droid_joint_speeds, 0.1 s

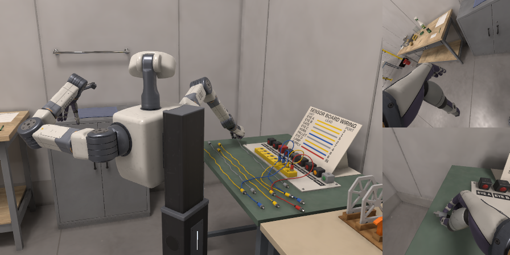R joints 128 62 121 72 -13 -11 -89, 182 -920 36, 45 -38 -81, -64 -77 0, 2, tips 16 34 124, 16 59 125, 7 44 66, -10 39 59, -21 39 53. L joints 87 11 -61 89 49 -104 62, 601 -9 279, 0 0 -100, -100 0 0, 96, tips 15 12 123, 21 -106 124, 4 -106 125, -13 -107 122, -28 -104 102. Torso joints 680. Base. Camera -800 889 710, 57 -77 -29, -80 -60 0

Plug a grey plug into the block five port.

[1.02, -0.36, -0.69, 0.24, -0.66, 0.78, -0.16, 1.00, 0.000, 0.009, 0.001, 0.000, 0.000, 0.000, 0.000, 0.000, -0.010, 0.000, 0.000, 0.000, 0.000, 0.000, 0.000, 0.00, 0.00, 0.00, 0.01, 0.00, -0.01, 0.01, 0.00, 0.000, 0.000, 0.000, 0.000, 0.000, 0.000, 0.000, 0.000, 0.000, 0.000, 0.000, 0.000, 0.000, 0.000, 0.000, 0.000, 0.000, 0.000, 0.00]
